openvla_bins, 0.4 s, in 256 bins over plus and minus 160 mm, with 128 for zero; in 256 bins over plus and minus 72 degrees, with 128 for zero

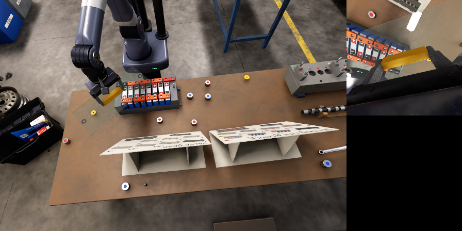R -268 -89 768, 6 44 89, -69 66 -28, 100. Base. Camera 1756, -7 -44 -90

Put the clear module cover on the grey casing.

162 100 166 130 141 153 208 128 128 128
